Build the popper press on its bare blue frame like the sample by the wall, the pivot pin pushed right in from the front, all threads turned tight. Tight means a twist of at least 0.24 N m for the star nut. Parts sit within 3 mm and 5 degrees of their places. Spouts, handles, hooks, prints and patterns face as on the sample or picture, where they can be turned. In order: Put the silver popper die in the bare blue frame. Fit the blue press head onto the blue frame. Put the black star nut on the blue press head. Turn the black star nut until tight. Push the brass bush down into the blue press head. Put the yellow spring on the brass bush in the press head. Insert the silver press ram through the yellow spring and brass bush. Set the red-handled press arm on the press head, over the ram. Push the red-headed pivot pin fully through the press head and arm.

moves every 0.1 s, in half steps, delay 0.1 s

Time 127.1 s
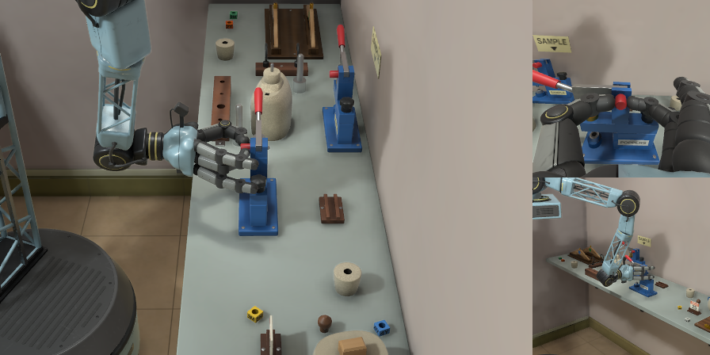C538 R495744588600501500500501400017t500478656i530595676m500519659r470595676e439634555

R475498497500498500500t500499500
R469498497e483508485
R473498499t500500501i500513493r500513493e478506479
R483500501i500519489m500501501r500517491
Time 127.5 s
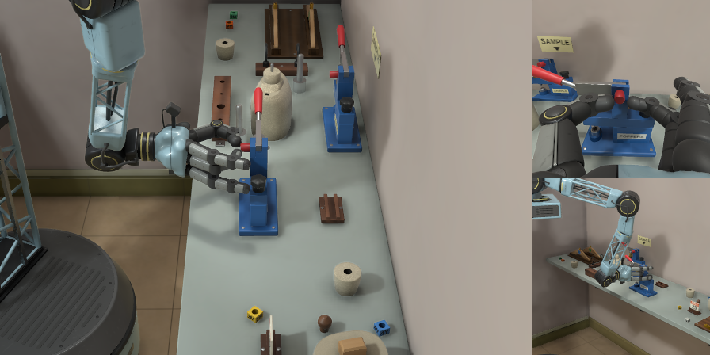C538 R490744588600501501501501400019t500477656i530595676m500519659r470595676e437634553

R494500499i500519488r500520487
Rt500500501i500516489m500501501r500515489
Ri500512491r500512490
R500500500502500499500t500502501i500509493m500499500r500509493
